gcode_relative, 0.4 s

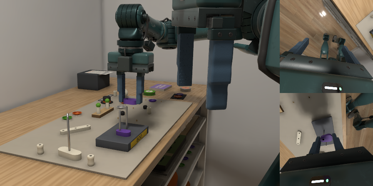R 390 -225 965, 1 1 -100, -87 50 0, 39. L 348 182 1085, 0 0 -100, 0 -100 0, 110. Base. Camera 471 535 1165, -13 -96 -24, -99 14 0

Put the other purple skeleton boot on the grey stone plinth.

T1 G91 G1 X0.4 Y-0.1 Z-18.7 A-0.5 B0.0 C0.0 S30.9
